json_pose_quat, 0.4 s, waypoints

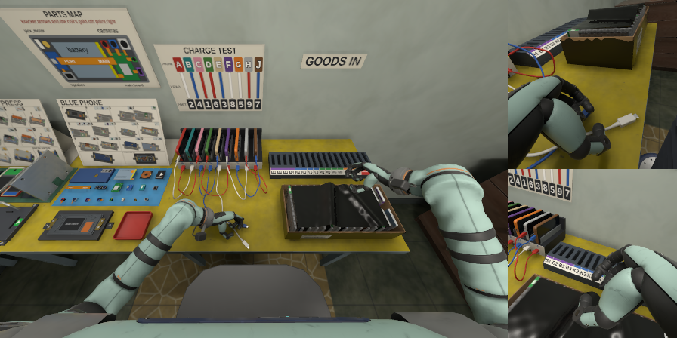R 379 -282 1015, 2 57 -82, 100 -4 0, 14, tips 14 21 90, 14 58 92, 5 37 63. L 289 60 833, -41 -41 -82, -71 71 0, 10, tips 14 -23 91, 15 -55 91, 5 -37 62. Base. Head 0 49. Camera 97 -1 1441, 62 0 -79, 0 -100 0
{"right": {"position": [0.379, -0.282, 1.015], "rotation": [0.209, -0.688, -0.660, -0.217], "gripper": 0.014, "thumb": [0.014, 0.021, 0.090], "index": [0.014, 0.058, 0.092], "middle": [0.005, 0.037, 0.063]}, "left": {"position": [0.289, 0.060, 0.833], "rotation": [0.280, 0.364, -0.881, 0.116], "gripper": 0.010, "thumb": [0.014, -0.023, 0.091], "index": [0.015, -0.055, 0.091], "middle": [0.005, -0.037, 0.062]}, "base": [0.000, 0.000, 0.000], "head": [-0.003, 0.850]}

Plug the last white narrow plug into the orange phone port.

{"right": {"index": [0.014, 0.058, 0.091]}, "left": {"position": [0.261, 0.031, 0.797], "rotation": [0.276, 0.364, -0.882, 0.113], "index": [0.015, -0.056, 0.091]}}
